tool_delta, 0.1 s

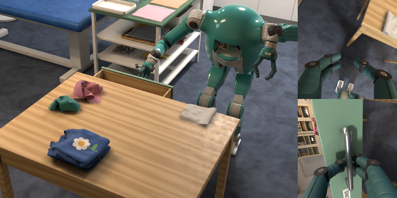R -30 1272 2131, -42 31 -85, 16 95 26, 0, tips 0 -2 142, 12 3 144, -12 3 145. L 609 1058 1851, -19 91 -37, -98 -14 15, 30, tips 0 24 145, 12 -23 147, -12 -23 147. Base. Camera 1978, 1 55 84, 100 -2 0

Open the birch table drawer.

R501502495500500500500t500516491i500488494m500488494 L500500500500500500501t500501500i500499500m500500500
